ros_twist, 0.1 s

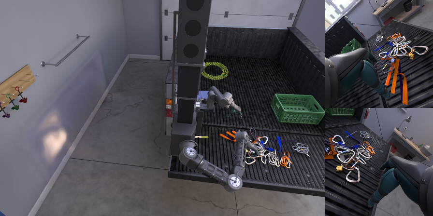R 522 -22 207, 0 0 -100, 100 0 0, 81, tips 15 -12 123, 17 106 124, 4 61 109, -12 63 114. L 440 327 271, 0 0 -100, -100 0 0, 72, tips 15 12 123, 15 -106 124, 6 -44 74, -10 -40 66. Base. Camera 1 -1114 1517, -12 76 -64, 99 14 -1

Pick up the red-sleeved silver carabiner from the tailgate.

right_twist: {linear: {x: 0.000, y: 0.000, z: 0.000}, angular: {x: 0.00, y: 0.00, z: 0.00}}
right_gripper: {position: 0.071}
right_thumb: {thumb_x: 0.000, thumb_y: 0.000, thumb_z: 0.000}
right_index: {index_x: 0.000, index_y: 0.000, index_z: 0.000}
right_middle: {middle_x: 0.000, middle_y: 0.000, middle_z: 0.000}
right_ring: {ring_x: -0.007, ring_y: 0.016, ring_z: 0.012}
left_twist: {linear: {x: 0.000, y: 0.000, z: 0.000}, angular: {x: 0.00, y: 0.00, z: 0.00}}
left_gripper: {position: 0.072}
left_thumb: {thumb_x: 0.000, thumb_y: 0.000, thumb_z: 0.000}
left_index: {index_x: 0.000, index_y: 0.000, index_z: 0.000}
left_middle: {middle_x: 0.000, middle_y: 0.000, middle_z: 0.000}
left_ring: {ring_x: 0.000, ring_y: 0.000, ring_z: 0.000}
cmd_vel: {linear: {x: 0.000, y: 0.000}, angular: {z: 0.00}}
